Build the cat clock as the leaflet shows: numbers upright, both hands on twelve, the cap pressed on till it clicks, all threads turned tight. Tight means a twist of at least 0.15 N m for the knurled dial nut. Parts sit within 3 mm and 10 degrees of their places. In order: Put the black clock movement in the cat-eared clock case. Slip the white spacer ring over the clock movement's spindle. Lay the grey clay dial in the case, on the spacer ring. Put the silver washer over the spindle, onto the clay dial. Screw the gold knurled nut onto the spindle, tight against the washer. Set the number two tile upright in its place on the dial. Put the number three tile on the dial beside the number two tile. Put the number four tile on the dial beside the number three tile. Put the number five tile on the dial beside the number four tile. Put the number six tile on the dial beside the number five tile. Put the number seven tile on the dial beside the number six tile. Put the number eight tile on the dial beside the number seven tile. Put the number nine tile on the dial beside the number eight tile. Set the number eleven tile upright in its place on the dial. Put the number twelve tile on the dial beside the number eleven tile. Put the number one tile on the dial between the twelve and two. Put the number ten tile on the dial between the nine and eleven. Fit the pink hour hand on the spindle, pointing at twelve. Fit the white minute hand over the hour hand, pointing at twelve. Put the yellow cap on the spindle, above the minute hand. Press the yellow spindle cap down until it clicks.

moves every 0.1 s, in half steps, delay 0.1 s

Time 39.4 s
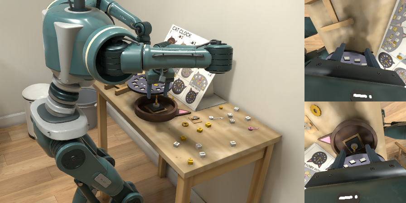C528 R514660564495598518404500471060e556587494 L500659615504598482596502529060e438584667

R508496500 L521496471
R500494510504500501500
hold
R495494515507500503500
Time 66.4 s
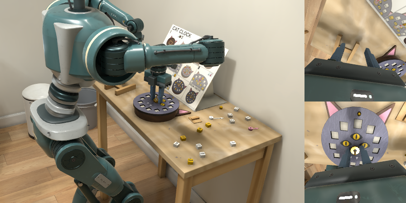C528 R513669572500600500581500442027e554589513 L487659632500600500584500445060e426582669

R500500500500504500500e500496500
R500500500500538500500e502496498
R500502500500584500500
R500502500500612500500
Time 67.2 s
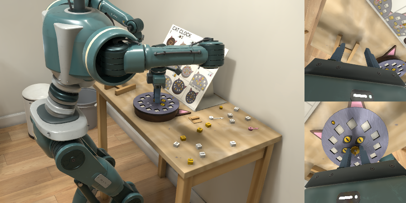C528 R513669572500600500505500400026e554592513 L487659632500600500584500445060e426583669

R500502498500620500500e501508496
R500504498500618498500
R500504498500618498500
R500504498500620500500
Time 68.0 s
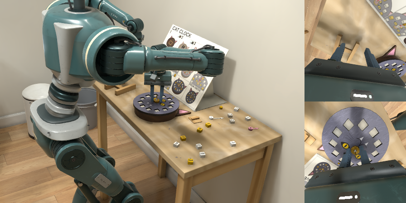C528 R513669572500600500400500509026e554598511 L487659632500600500584500445060e426582669

R500504498500618500500
R500504498500620500500
R500504498500620500500e499514496
R500504498500618500500
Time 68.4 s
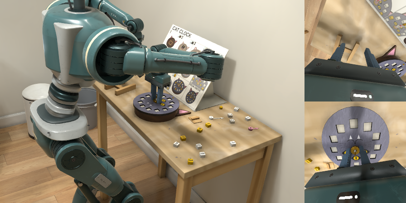C528 R513669572500600500442500581026e554601510 L487659632500600500584500445060e426582669

R500504498500618500500
R500504498500618500500
R500504498500616500500
R500504498500580500500
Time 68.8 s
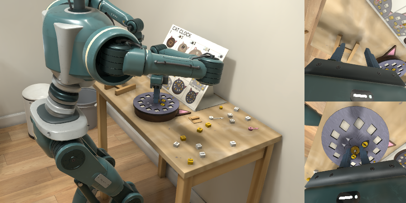C528 R513669572500600500523500597026e553605509 L487659632500600500584500445060e426582669

R500504498500536500500
hold
hold
R500500500500500500500
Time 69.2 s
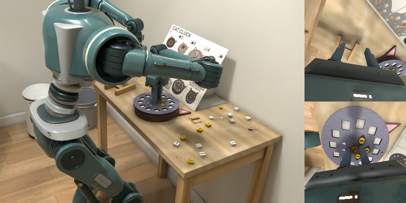C528 R513669572500600500557500582026e553607509 L487659632500600500584500445060e426582669

hold
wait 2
R500500500500500500513
hold
hold
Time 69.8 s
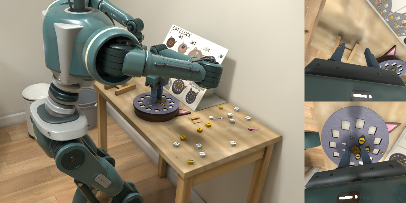C528 R513669572500600500557500582035e553607509 L487659632500600500584500445060e426582669

hold
R500500500500498500500
R500502500500468500500
R500502498500424500500
R500502498500392500500
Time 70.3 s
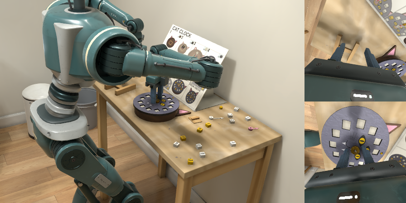C528 R513669572500600500550500587039e553607509 L487659632500600500584500445060e426582669

R500500498500382500500
R500500500500382500500e503474505
R500500500500382500500
R500498500500382500500
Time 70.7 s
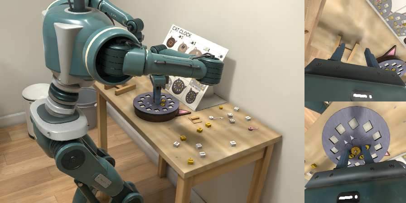C528 R513669572500600500472500596039e553603509 L487659632500600500584500445060e426582669

R500500500498382500500
R500500500498380500500
R500500500500382500500
R500498500500382500500e501476506
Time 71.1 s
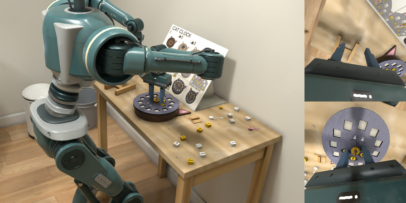C528 R513669572500600499409500541039e554600510 L487659632500600500584500445060e426582669

R500500500500382500500
R500500500500382500500
R500500500500380502500
R502498500498382500500
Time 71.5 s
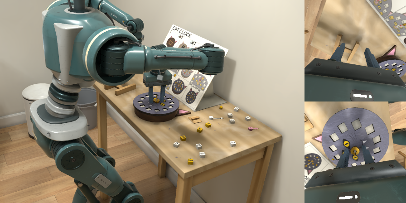C528 R513669572500600500409500458039e554596511 L487659632500600500584500445060e426582669

R502500502498382500500
R500500502500382500500e499482506
R500500500500382500500
R500500500500382500500
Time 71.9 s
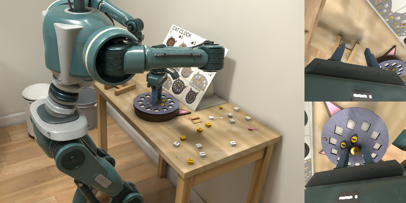C528 R513669572500600500472500404039e554593512 L487659632500600500584500445060e426583669

R500500500500382500500
R500500500500382500500
R500500500498382500476e498484509
R500500500498410500500
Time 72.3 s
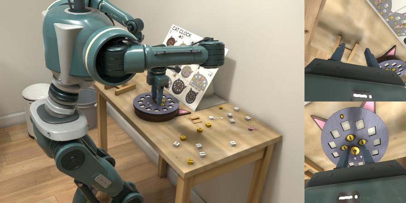C528 R513669572500600500554500416039e554591513 L487659632500600500584500445060e426583669

R500500500500456500500
hold
hold
R500502498500532500500
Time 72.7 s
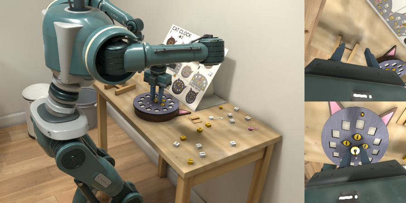C528 R513669572500600500583500444026e554589513 L487659632500600500584500445060e426582669

R500502498500578500500
R500502498500608500500
R500502498500616500500
R502502498500618500500e501510496
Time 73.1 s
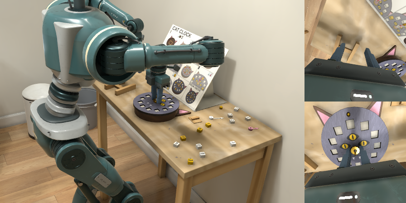C528 R513669572500600500550500413026e554591513 L487659632500600500584500445060e426582669

R502502498500620500500
R502502498500622500500
R500502498500620500500
R500504498502620500500
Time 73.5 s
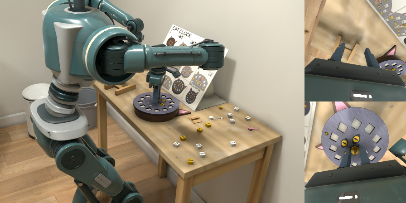C528 R513669572500600500468500405026e554593512 L487659632500600500584500445060e426582669

R500504498502620500500e501514494
R500504498500620500500
R500504498500620500500
R500504498500620500500
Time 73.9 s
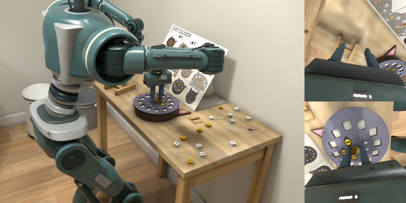C528 R513669572500600500407500462026e554596511 L487659632500600500584500445060e426583669

R500504498500620500500
R500504498500620500500e499514496
R500504498500620500500
R500504498500620500500
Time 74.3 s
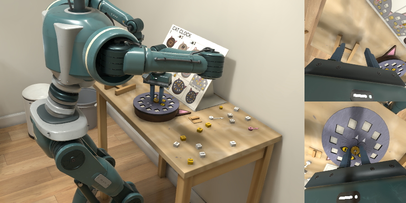C528 R513669572500600500411500545026e554599510 L487659632500600500584500445060e426582669

R500504498500620500500
R500504498500620500500
R500504498500622500500e499518494
R500504498500620502500
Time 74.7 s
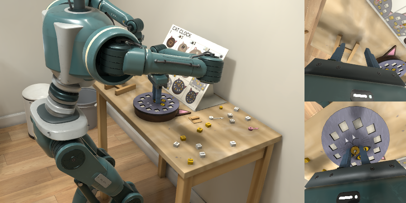C528 R513669572501600500476500597026e553604510 L487659632500600500584500445060e426582669

R500504498500618500500
R500504498500590500500
R500504498500546500500
hold
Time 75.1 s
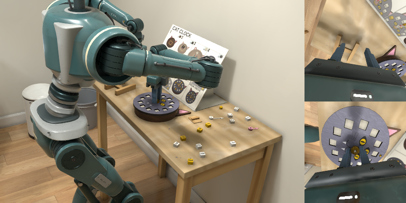C528 R513669573500600500551500586026e553607509 L487659632500600500584500445060e426582669

hold
R500500500
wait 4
R500500500500500500513
hold
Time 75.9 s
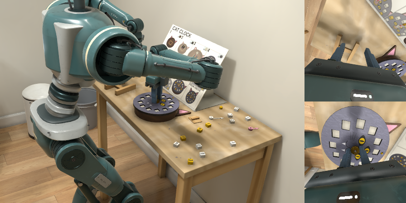C528 R513669573500600500556500583026e553608509 L487659632500600500584500445060e426582669

hold
hold
R500500500500478500500
R500502498500434500500
